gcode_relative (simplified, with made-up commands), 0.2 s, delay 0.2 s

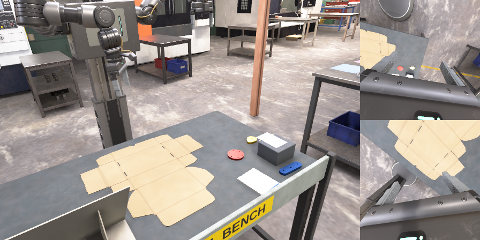R 491 -79 346, 0 10 -99, 79 -61 -7, 110. L 339 471 536, 0 0 -100, 0 100 0, 110. Base. Camera 1476 -388 680, -77 46 -45, 53 84 -5

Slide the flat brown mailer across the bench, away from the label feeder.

T1 G91 G1 X-3.4 Y-16.0 Z-19.0 A0.1 B2.3 C-18.0 S110.0
